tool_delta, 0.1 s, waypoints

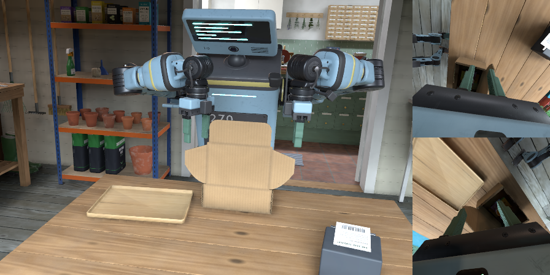R -21 308 1136, 0 100 -1, 64 1 77, 70. L 269 294 1062, 0 100 1, -13 1 -99, 30. Camera 513, 1 26 96, 100 -3 0

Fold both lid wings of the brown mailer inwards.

R484452487500500452500 L482539503499500506500
